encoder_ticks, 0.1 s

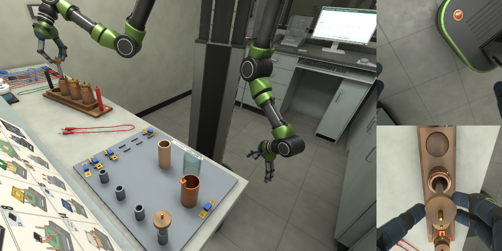R joints 74 20 102 38 -104 126, 275 -681 1064, -2 2 -100, -100 9 2, 30, tips 0 -24 145, 12 23 146, -12 23 146. L joints 46 -12 69 -1 -106 0, 167 315 674, -11 -10 -99, -69 -71 15, 126, tips 0 75 145, 12 -74 147, -12 -74 147. Torso joints 733. Base. Camera 912 194 1337, -79 -26 -56, -35 93 6
2895,2280,3212,2477,865,3487,30,0,-24,145,12,23,146,-12,23,146,2574,1916,2835,2036,842,2044,126,0,75,145,12,-74,147,-12,-74,147,733,0,0,2048

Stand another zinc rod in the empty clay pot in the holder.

2895,2264,3191,2471,895,3463,15,0,-12,141,12,13,143,-12,14,144,2574,1917,2834,2036,842,2044,126,0,75,145,12,-74,147,-12,-74,147,733,0,0,2048
